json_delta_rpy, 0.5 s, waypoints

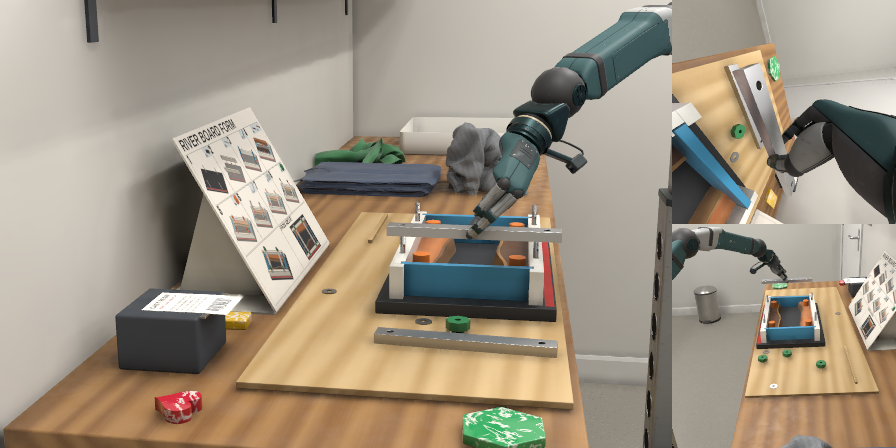R 668 -502 151, 0 -60 -80, 100 0 0, 12, tips 16 28 124, 15 65 125, 6 45 63. Base. Camera 1980 -463 462, -96 -17 -23, -17 98 -1

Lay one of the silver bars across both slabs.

{"arm": {"position": {"x": -0.1, "y": 0.5, "z": 0.9}, "grip": 0.00, "thumb": {"thumb_x": 0.0, "thumb_y": 24.0, "thumb_z": -8.0}, "index": {"index_x": 3.8, "index_y": -23.8, "index_z": -8.9}, "middle": {"middle_x": 0.0, "middle_y": 0.0, "middle_z": -0.1}}, "base": {"forward": -103.7, "left": -0.4, "turn_left": 0.5}}
